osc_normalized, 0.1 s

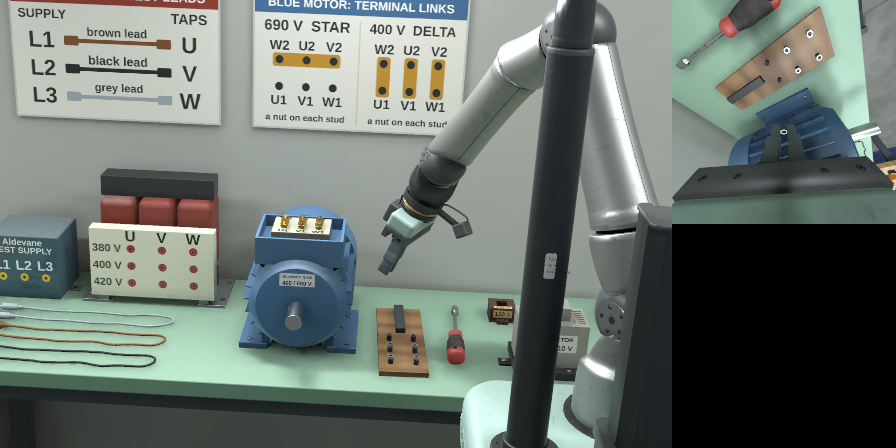R 428 335 156, 17 37 -91, -90 43 0, 9. Camera -1182 352 800, 94 5 -34, 6 -100 4

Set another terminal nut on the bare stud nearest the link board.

[0.008, 0.084, 0.157, -0.001, 0.000, 0.013, 1.00]
